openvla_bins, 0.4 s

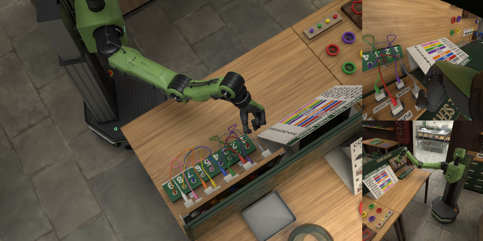R 256 44 1483, 16 97 20, 68 -26 69, 9, tips 18 30 106, 18 64 107, 7 43 74, -10 40 66. Base. Camera 2512, -6 -36 -93

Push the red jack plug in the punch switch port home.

128 128 128 128 128 128 25 128 128 128 128 128 128 128 128 128 128 128 128 128 128 106
